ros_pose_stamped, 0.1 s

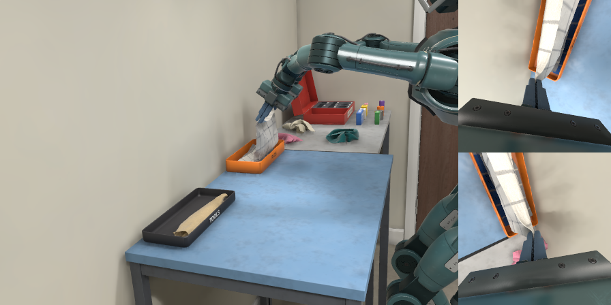R 650 -198 189, 56 0 -83, 83 1 56, 2. L 628 21 189, 58 0 -82, -82 0 -58, 2. Base. Camera 125 1398 499, 40 -87 -28, -92 -40 -7
right_pose: {position: {x: 0.6499, y: -0.1980, z: 0.1888}, orientation: {x: 0.673, y: 0.678, z: 0.207, w: 0.211}}
right_gripper: {position: 0.0018}
left_pose: {position: {x: 0.6278, y: 0.0210, z: 0.1893}, orientation: {x: -0.673, y: 0.675, z: -0.213, w: 0.215}}
left_gripper: {position: 0.0018}
base: {forward: 0.0000, left: 0.0000, turn_left: 0.000}

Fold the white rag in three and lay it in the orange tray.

right_pose: {position: {x: 0.6563, y: -0.1982, z: 0.1799}, orientation: {x: 0.673, y: 0.678, z: 0.207, w: 0.211}}
right_gripper: {position: 0.0000}
left_pose: {position: {x: 0.6366, y: 0.0213, z: 0.1808}, orientation: {x: -0.673, y: 0.675, z: -0.213, w: 0.215}}
left_gripper: {position: 0.0000}
base: {forward: 0.0000, left: 0.0002, turn_left: 0.000}
